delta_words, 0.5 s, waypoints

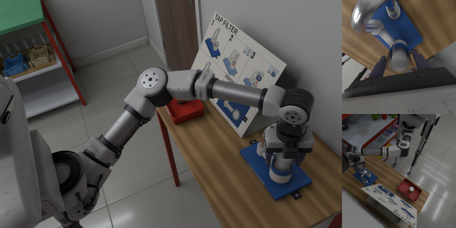R 217 722 460, 1 100 1, 99 0 -11, 70. Camera 840, -10 72 68, 99 14 0

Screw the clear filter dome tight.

R right 0 cw 3 close 22
